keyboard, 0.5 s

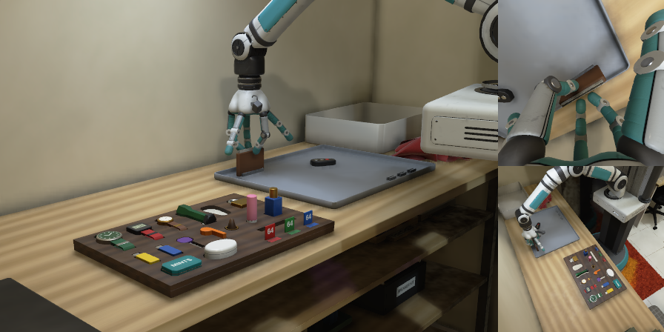R 1 328 1517, 0 100 0, -73 0 69, 23, tips 0 -20 147, 113 -37 129, 12 16 146, -12 16 147, -112 -36 130. Base. Camera 1179, 0 24 97, 100 1 0

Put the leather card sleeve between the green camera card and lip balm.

> a1 f11
